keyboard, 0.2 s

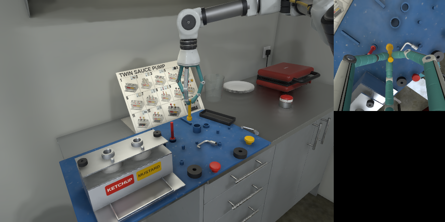R 68 336 779, 0 100 1, 68 1 -74, 7, tips 0 -7 199, 10 6 199, -9 5 199. Base. Camera 525, -2 43 90, 100 6 0

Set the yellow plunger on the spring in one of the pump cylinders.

> a31 r17 s34 x7
